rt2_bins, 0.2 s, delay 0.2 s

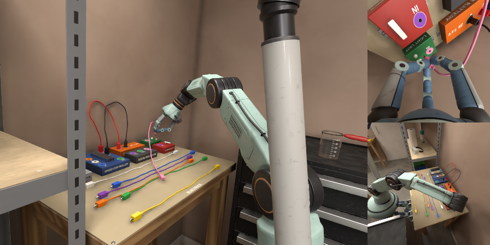R 618 -323 88, 50 31 -81, 68 44 58, 5, tips 0 -7 143, 12 4 146, -12 3 145. Base. Camera -112 595 356, 53 -83 -19, -83 -55 8

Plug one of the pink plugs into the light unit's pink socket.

0 135 132 126 127 127 127 255 128 128 128 128 128 128 128 128 128 128 128 128
